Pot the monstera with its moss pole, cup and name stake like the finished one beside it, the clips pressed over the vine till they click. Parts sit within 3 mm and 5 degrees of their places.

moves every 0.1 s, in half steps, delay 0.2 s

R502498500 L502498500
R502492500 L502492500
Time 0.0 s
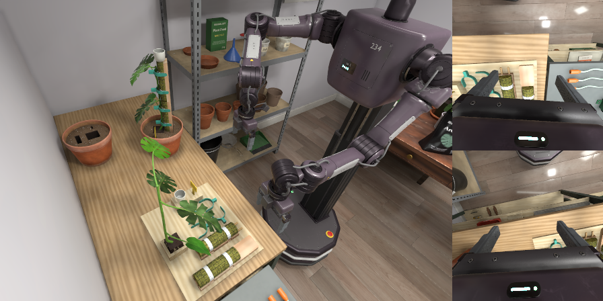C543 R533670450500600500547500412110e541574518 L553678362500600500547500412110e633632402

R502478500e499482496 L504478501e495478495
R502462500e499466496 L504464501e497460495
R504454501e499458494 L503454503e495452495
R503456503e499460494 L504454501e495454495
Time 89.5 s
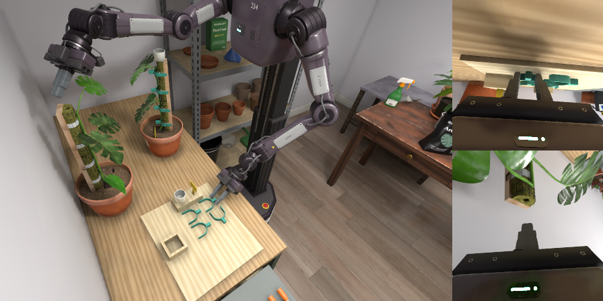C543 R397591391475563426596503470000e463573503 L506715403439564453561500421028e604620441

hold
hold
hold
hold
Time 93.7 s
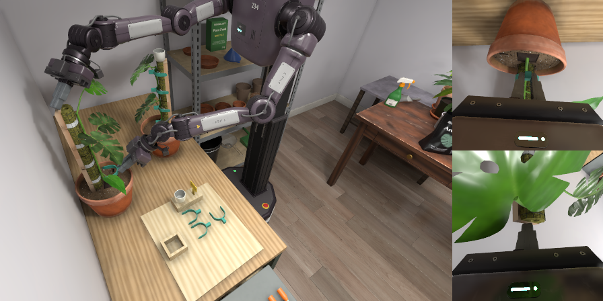C543 R392601392474561425595501469000e461569503 L416674403429564471538500408011e543618434

L475504491
L475500491
L477500491
L481500492
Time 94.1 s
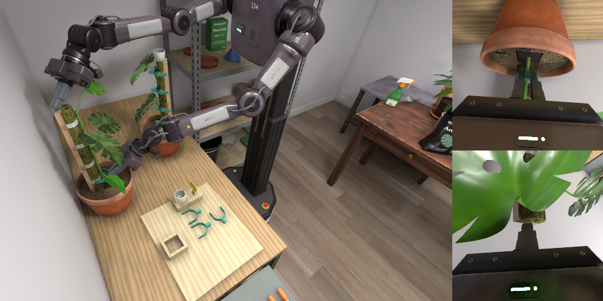C543 R392601392474561425595501469000e461570503 L409676400429564471538500407011e533612436

L485500495
L487500495
L483500492
L479500491500500500500
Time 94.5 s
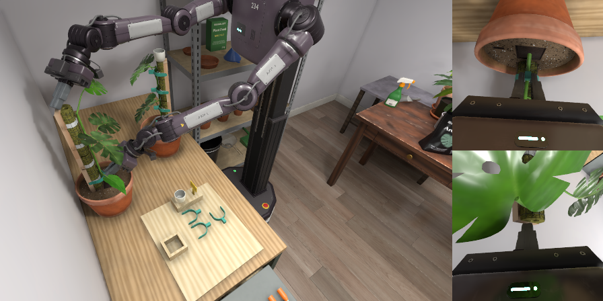C543 R392601392474561425595501469000e461570503 L405676399429564471538500407011e526607437

hold
L483500492
hold
hold
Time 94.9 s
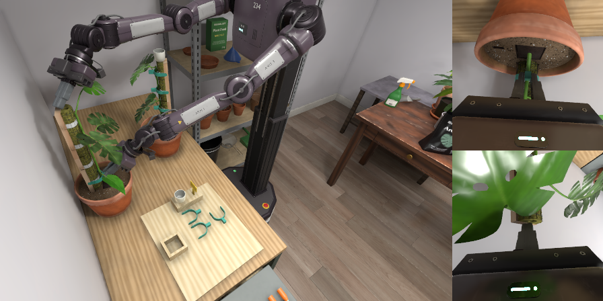C543 R393601393474561425595502469000e461569503 L405676399430565471538500407011e520602438

L495502497
L504502501
L504500501
hold
hold
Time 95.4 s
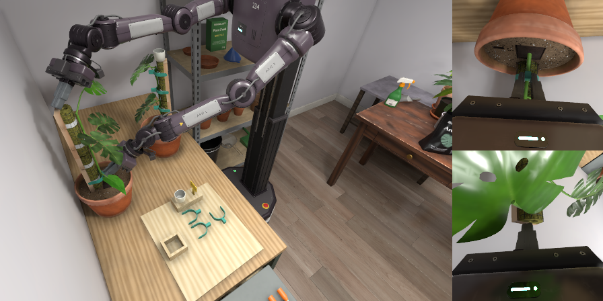C543 R392601392474561425595501469000e461569503 L405676399429564471538500407011e524606437

hold
hold
hold
L504500501
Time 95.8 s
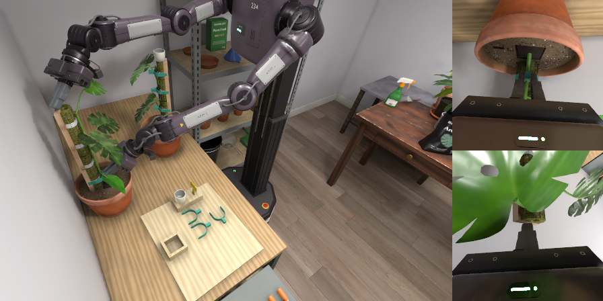C543 R392601392474561425595501469000e461569503 L405676399429564471538500407011e525607437

L504498501
L504498501
hold
hold
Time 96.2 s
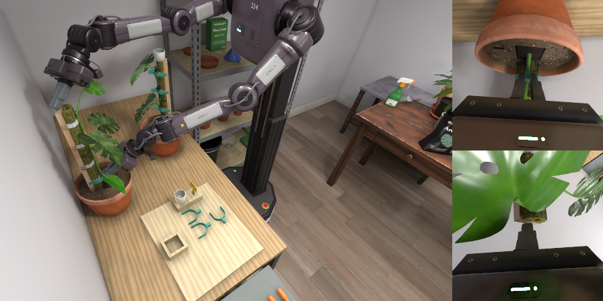C543 R392601392474561425595501469000e461570503 L405676399429564471538500407011e526607437

L506498501
L507498504
L509498504
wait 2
L506498501500500500518
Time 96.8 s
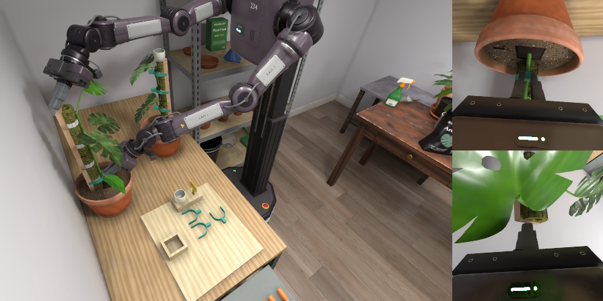C543 R391601391475561425595501469000e461570503 L405676399429564471538500407011e527608436

L504498501
hold
hold
L504498501
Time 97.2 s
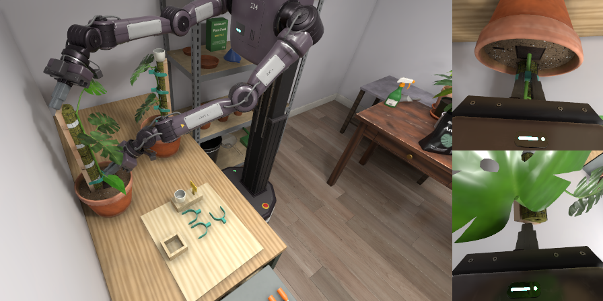C543 R392601392475561425595501469000e461570503 L405676399429564471538500407011e527608436

hold
hold
hold
hold
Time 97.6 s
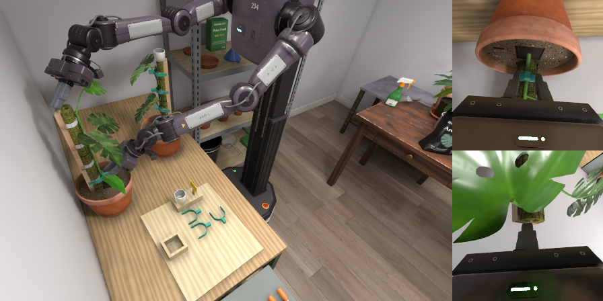C543 R392601392474561425595501469000e461570503 L406676399429564471538500407029e527608436

hold
L500498502
L498500502
hold
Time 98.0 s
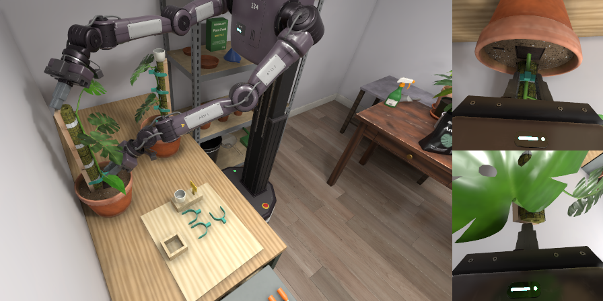C543 R392601392474561425595501469000e461570503 L406676399429564471538500407029e527608436

hold
hold
L525492507
L548482516e574546479
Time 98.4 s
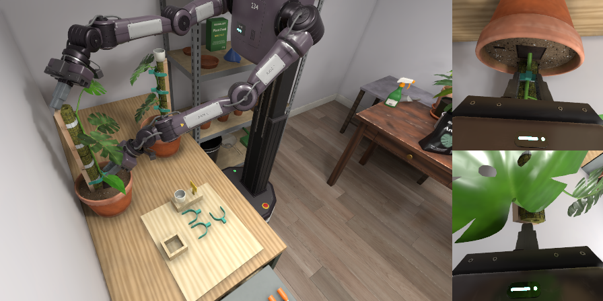C543 R392601392474561425595501469000e461570503 L405676399429564471538500407029e526607437

L563478520e585546477
L569476521500498500500e583538485
L580492509498496500500
L587508494498494502500
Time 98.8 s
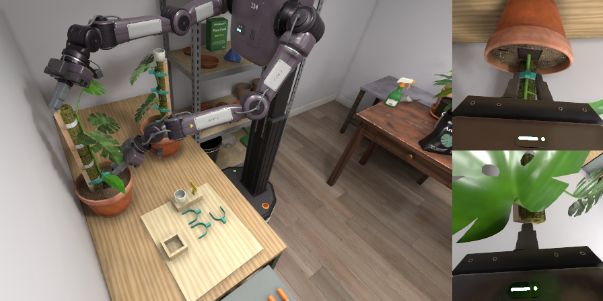C543 R392601392475561425595501469000e461570503 L414673402429564471538500407029e540615433

L594522483498492502500
L597528476498492502500
L600530474500492502500
L600532474500490502500
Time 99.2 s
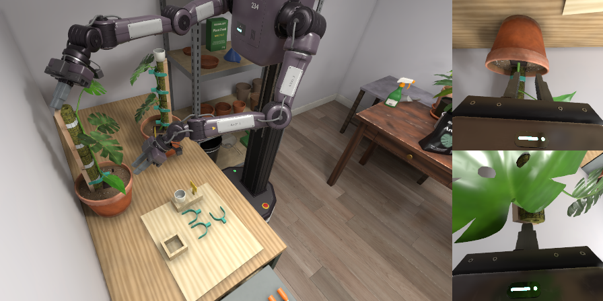C543 R392601392475561425595501469000e461569503 L436674402430563466543499410029e565622431

L598532474500492500500
L598534474500492500500e576488490
L598534474500492500500
L595536475500494500500
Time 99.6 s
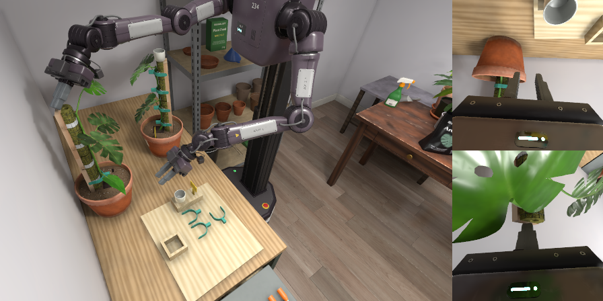C543 R392601392475561425595501469000e461569503 L456680397431562462548499412029e580622430

L593538475500494500500
L596540473500492500500
L596542473502492500500
L593544475502492498500
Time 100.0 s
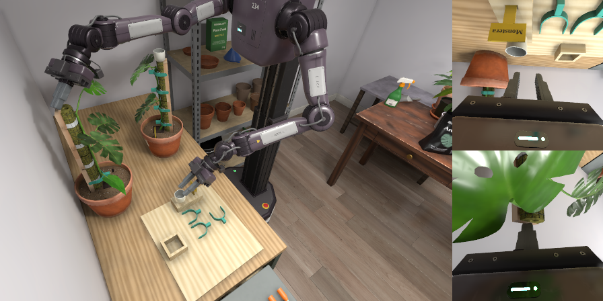C543 R392601392474561425595501469000e461569503 L481689390434562458553499415029e599617430

L589548476500490498500
L583548475500490498500
L568544480501492496500
L548534484501494496500
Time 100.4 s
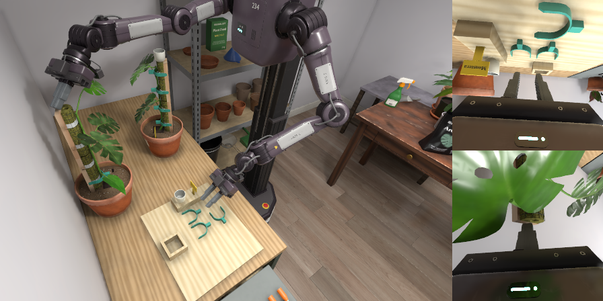C543 R393601392474561425595501469000e461569503 L500698385436563455558500418029e607614431

L526520493500496498500
hold
hold
hold
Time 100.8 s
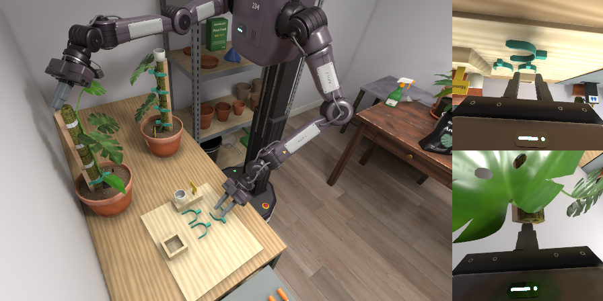C543 R392601392474561425595501469000e461569503 L511705382440564453561500421029e609613432

hold
hold
L496500499
hold
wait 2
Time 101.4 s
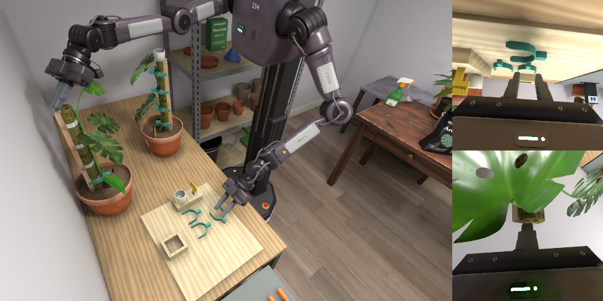C543 R392601392474561425595501469000e461569503 L511705382440564453562500421029e609613432

L488512491502502500500
L477524483502504500500
L475524482
L479522483500502500500
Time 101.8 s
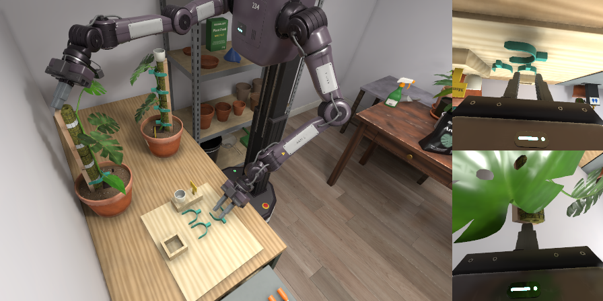C543 R393601392474561425595501469000e461569503 L509707380439564454561500421029e608614432

L481520486
L480518488
L482518490
L484516488
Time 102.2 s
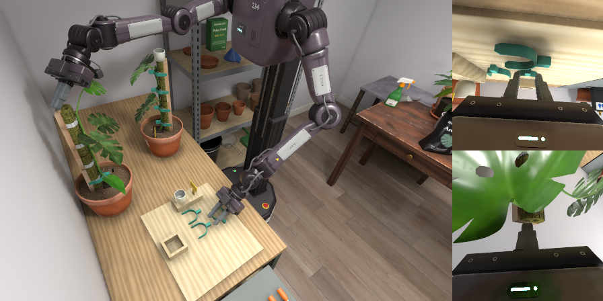C543 R392601392474561425595501469000e461569503 L504713376438564455560501420029e599618431

L489510494
hold
hold
hold
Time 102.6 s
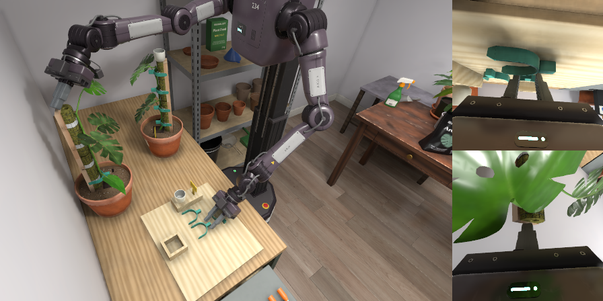C543 R392601392474561425595501469000e461569503 L502715374438564455560501420029e595619431

hold
hold
L500500500
hold
L500500500
hold
hold
L500500500500502500471
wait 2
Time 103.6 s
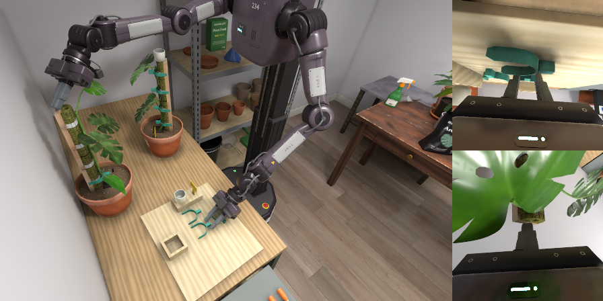C543 R392601392474561425595501469000e461569503 L502715374438564455560501420029e595619431

L498498502
hold
hold
hold
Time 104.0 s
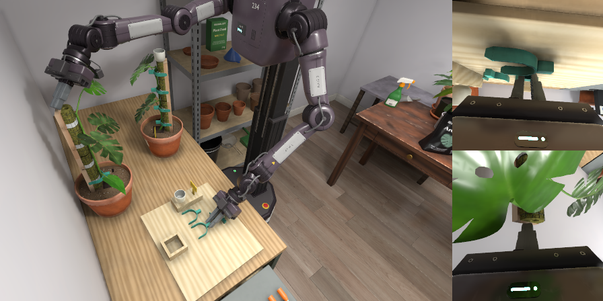C543 R392601392474561425595501469000e461569503 L502715374438564455559501419011e595619431

hold
L508480510e522488492
L515458517e543476489
L501448525500502500500
L476442528500504500500
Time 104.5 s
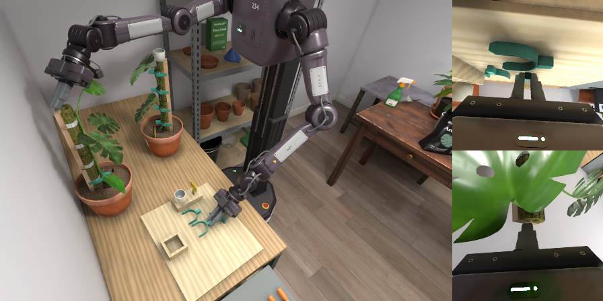C543 R392601392474561425595501469000e461569503 L504711376438564455559501419011e600616430

L447436529500506500500
L428434530500508500500
L421436532500508500500
L421436534500508502500
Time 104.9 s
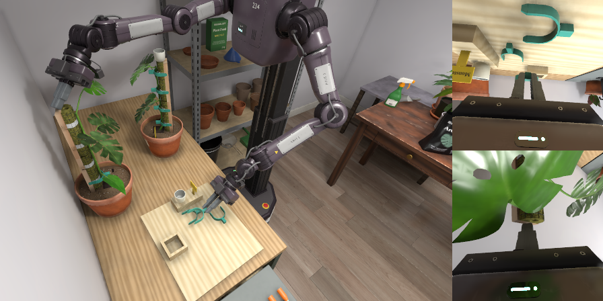C543 R393601392474561425595501469000e461569503 L494697382436564458556501417011e603614428

L421438534500508502500
L419438534500508502500
L419438534500508502500
L419442534500506500500
